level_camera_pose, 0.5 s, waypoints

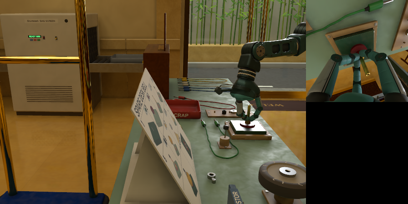R 342 382 1036, 18 97 18, 68 -25 69, 5, tips 0 -1 147, 13 8 152, -14 8 151. Base. Camera 1323, 0 29 96, 100 0 0
R585595509518597518568475569005t500500500i500500500m500500500 B500500500

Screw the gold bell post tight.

R586595509518597518568475569007t500503497i470487479m530487479 B500500501
